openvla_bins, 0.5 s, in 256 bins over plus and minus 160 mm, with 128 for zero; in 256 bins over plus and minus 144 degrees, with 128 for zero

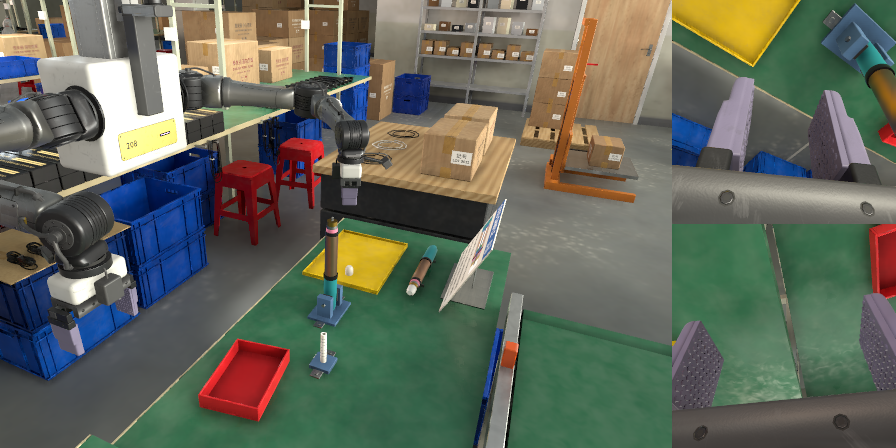R -365 155 718, -3 90 43, 39 -39 83, 94. L 35 -74 1262, -3 90 44, 3 44 -90, 39. Base. Camera 1496, 3 -90 -44

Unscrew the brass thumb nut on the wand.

128 128 128 128 128 128 255 102 139 36 127 164 146 107 128 128 128
